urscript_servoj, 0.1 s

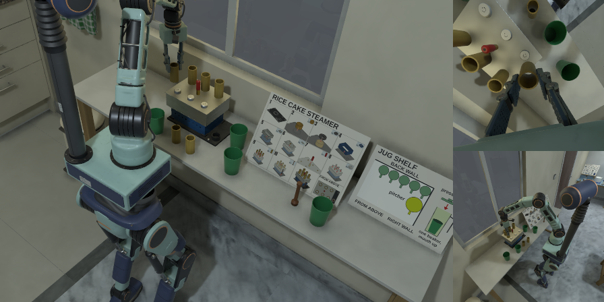R joints -30 29 -9 92 5 60 -40, 508 209 263, 0 -1 -100, -87 49 0, 37. Torso joints 401. Base. Camera -738 -800 1308, 63 37 -69, 55 -83 6
servoj([-0.5267, 0.5124, -0.1530, 1.6021, 0.0818, 1.0394, -0.7018])
rq_move(187)
set_torso([0.401])
set_base([0.000, 0.000, 0.0000])

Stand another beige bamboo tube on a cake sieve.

servoj([-0.5142, 0.4970, -0.1539, 1.6522, 0.0814, 1.0040, -0.7182])
rq_move(203)
set_base([0.000, 0.000, -0.0001])
